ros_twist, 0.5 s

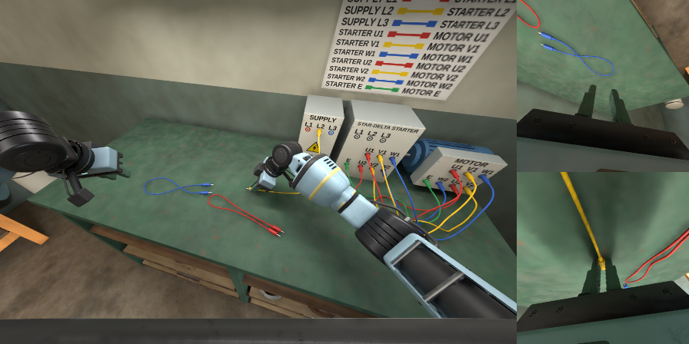R 590 17 836, 6 50 -86, -99 16 2, 10. L 499 378 1008, 49 9 -87, -21 98 -1, 25. Base. Head 0 46. Camera 179 0 1347, 70 0 -72, 0 -100 0

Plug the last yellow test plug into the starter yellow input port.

right_twist: {linear: {x: 0.000, y: 0.002, z: 0.146}, angular: {x: 0.00, y: 0.00, z: 0.00}}
right_gripper: {position: 0.000}
left_twist: {linear: {x: 0.000, y: 0.000, z: 0.000}, angular: {x: 0.00, y: 0.00, z: 0.00}}
left_gripper: {position: 0.025}
cmd_vel: {linear: {x: 0.000, y: 0.000}, angular: {z: 0.000}}
head: {pan: 0.00, tilt: 0.00}
